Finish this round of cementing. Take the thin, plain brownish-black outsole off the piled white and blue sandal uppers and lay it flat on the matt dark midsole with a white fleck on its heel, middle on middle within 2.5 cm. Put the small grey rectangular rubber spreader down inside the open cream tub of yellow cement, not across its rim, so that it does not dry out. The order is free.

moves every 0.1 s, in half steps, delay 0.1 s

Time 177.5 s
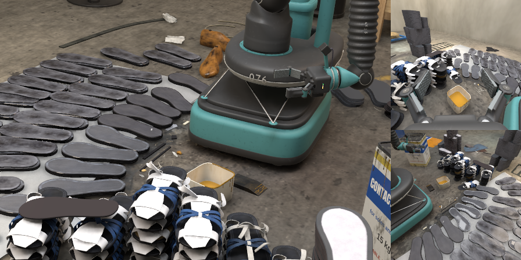C526 R565665656402507479478488597096e609567690

hold
R481504487500500494500
R454508468501502485500
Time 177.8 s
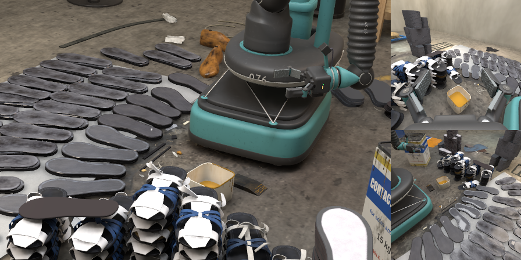C526 R565665656402507479478488597096e609567690

R431512451502502477500
R419516442502502473500
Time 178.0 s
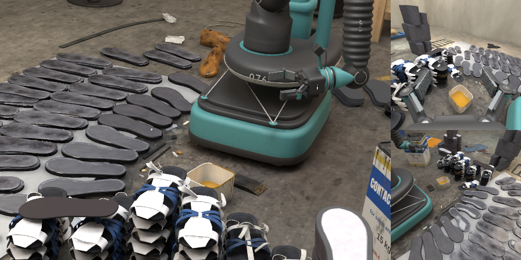C526 R559666652403513480479489597096e605566689

R412518438500502470500
R410516437500502470500
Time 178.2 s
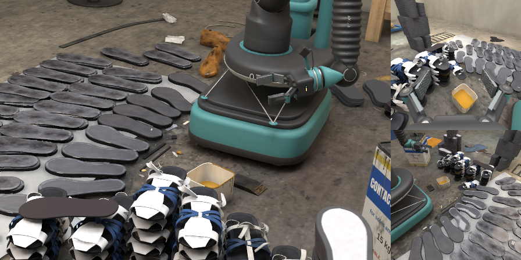C526 R550668646405523481479491597096e597564687

R410516439500502470500
R410516439500502472500
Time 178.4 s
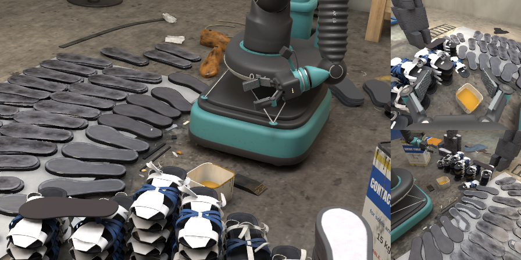C526 R541670639407533482479493597096e588562686

R410516439500502472500
R410516439499502474500
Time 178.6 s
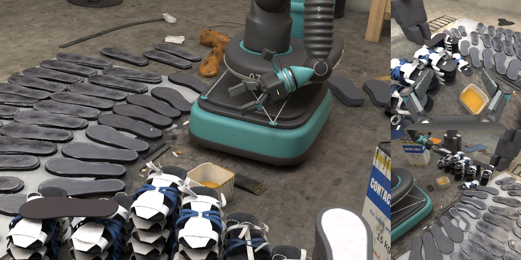C526 R531671633411542484480495598096e580561686

R409518441498502476500
R409518441498502476500
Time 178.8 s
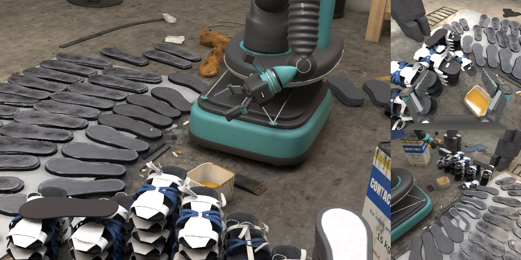C526 R521673626415550485481497598096e572561685

R409518441498504478500
R409518441498504478500
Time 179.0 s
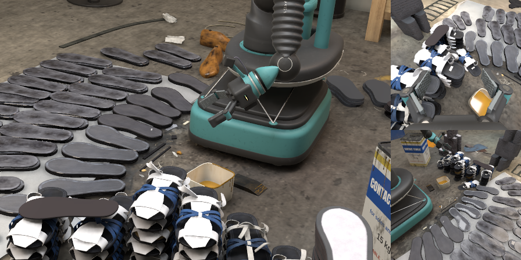C526 R512675620419557486482499598096e564562684

R408520443497504480500
R406518442496504482500
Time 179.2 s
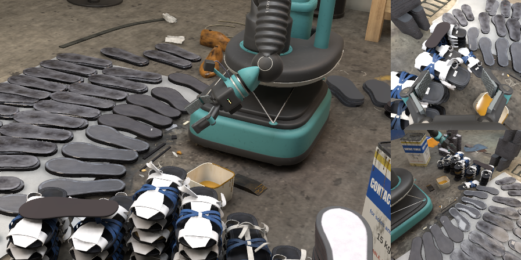C526 R502677614423563487484501599096e558565682

R408522444497504484500
R408522444497506486500
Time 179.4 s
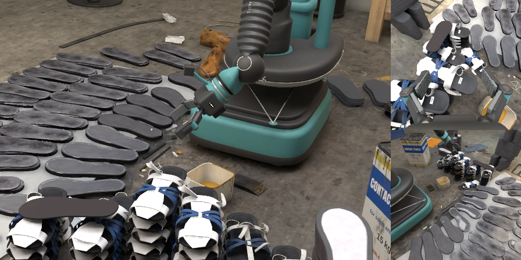C526 R492679608427567488486503599096e551568680

R408522444496506488500
R406522444495506490500
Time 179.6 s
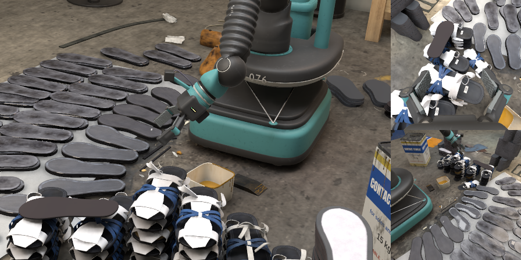C526 R483681603430571489489504599096e545574678

R405522446495508492500
R405522446496508492500
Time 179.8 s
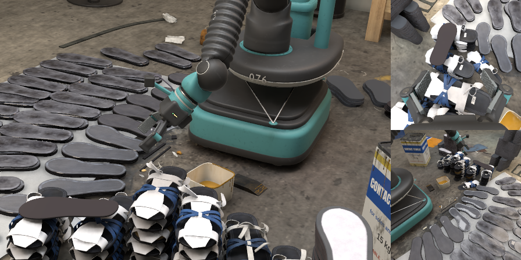C526 R473684597433573490492506599096e539580676

R408520449496506492500
R411520452496506494500
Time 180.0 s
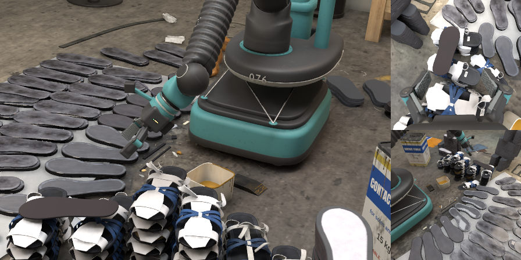C526 R463686591434575492495507600096e533589673

R422518463495506496500
R438516471496504499500
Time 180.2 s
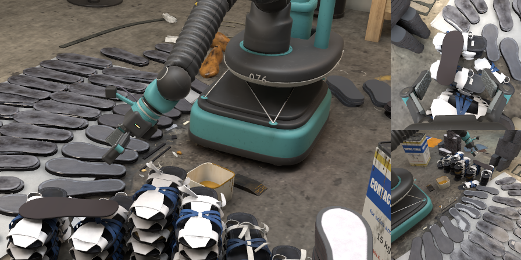C526 R454688587436576492498508600096e528599671

R460508481496502499500
hold
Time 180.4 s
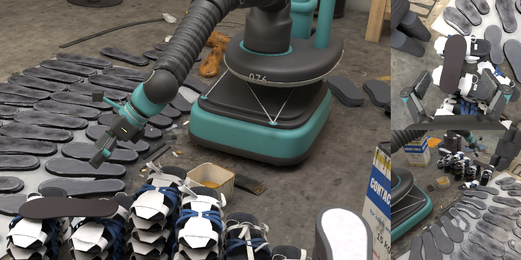C526 R448689584437577492499509600096e524608670

R496500499
hold
